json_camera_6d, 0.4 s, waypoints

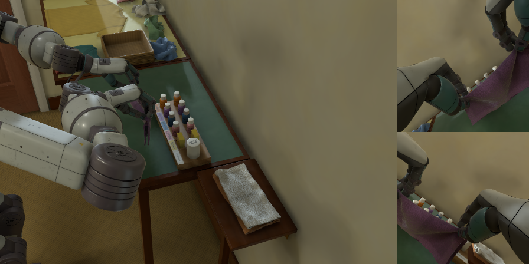R -182 -60 1466, 44 53 72, 78 -63 -2, 0, tips 21 52 153, 30 72 156, 6 72 153. L -242 -163 1607, 45 53 72, -87 44 21, 0, tips 23 -45 154, 30 -67 156, 6 -64 154. Base. Camera 1134, 3 -73 -68
{"right": {"position": [-0.182, -0.060, 1.466], "rotation": [-0.444, -0.566, 0.694, 0.778, -0.629, -0.015], "gripper": 0.000, "thumb": [0.021, 0.052, 0.153], "index": [0.030, 0.072, 0.156], "middle": [0.006, 0.072, 0.153]}, "left": {"position": [-0.242, -0.163, 1.607], "rotation": [0.206, 0.719, -0.664, -0.871, 0.445, 0.210], "gripper": 0.000, "thumb": [0.023, -0.045, 0.154], "index": [0.030, -0.067, 0.156], "middle": [0.006, -0.064, 0.154]}, "base": [0.000, 0.000, 0.000]}

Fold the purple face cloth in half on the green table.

{"right": {"position": [-0.177, -0.058, 1.469], "rotation": [-0.444, -0.566, 0.694, 0.778, -0.629, -0.015], "gripper": 0.000, "thumb": [0.023, 0.070, 0.146], "index": [0.029, 0.055, 0.150], "middle": [0.006, 0.071, 0.152]}, "left": {"position": [-0.239, -0.161, 1.611], "rotation": [0.206, 0.719, -0.664, -0.871, 0.444, 0.211], "gripper": 0.000, "thumb": [0.024, -0.065, 0.146], "index": [0.029, -0.052, 0.149], "middle": [0.006, -0.059, 0.151]}, "base": [0.000, 0.000, 0.000]}
